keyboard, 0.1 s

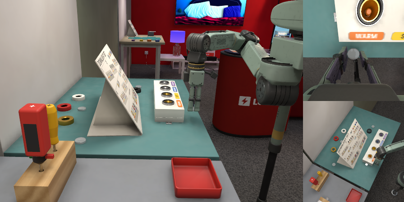R 176 350 935, 0 100 0, 0 0 100, 34. Base. Camera 413, 1 34 94, 100 -3 0

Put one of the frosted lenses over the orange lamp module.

> a4 r18 w1 x6
